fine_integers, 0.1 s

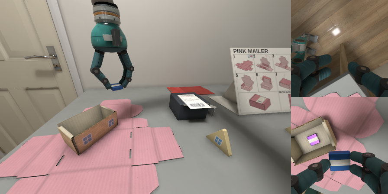R 442 -204 962, 0 2 -100, -11 -99 -2, 29, tips 0 -23 145, 12 24 146, -12 23 147. L 364 288 973, 0 0 -100, 97 23 0, 25, tips 0 22 145, 12 -20 146, -12 -21 147. Base. Head -45 25. Camera 173 -65 1049, 64 -64 -42, -71 -71 0
44232,-20372,96211,-31206,1651,77,2926,0,-2279,14520,1152,2389,14638,-1152,2325,14661,36362,28766,97321,-19537,-24571,5,2523,0,2175,14534,1151,-2042,14619,-1152,-2072,14664,0,0,0,-7849,4374

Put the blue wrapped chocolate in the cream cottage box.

45371,-15564,94911,-31234,-940,-94,1453,0,-1349,14250,1152,1712,14464,-1152,1564,14483,36356,28794,97253,-19525,-24596,43,2532,0,2213,14599,1152,-2029,14611,-1151,-2107,14674,-5,-10,0,-7841,4375
